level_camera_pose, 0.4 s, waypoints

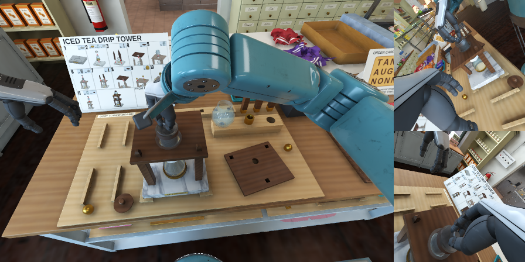R -70 295 265, 0 100 0, -59 0 81, 7, tips 15 35 124, 24 57 125, 6 56 125. L -340 316 279, 0 100 0, -93 0 -36, 66, tips 15 -6 124, 24 -87 125, 6 -87 125. Base. Camera 1319, 0 78 63, 100 0 0
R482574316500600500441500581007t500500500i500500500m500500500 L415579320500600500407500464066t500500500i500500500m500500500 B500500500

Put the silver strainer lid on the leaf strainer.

R482574316500600500441500581013t500496500i500503500m500503500
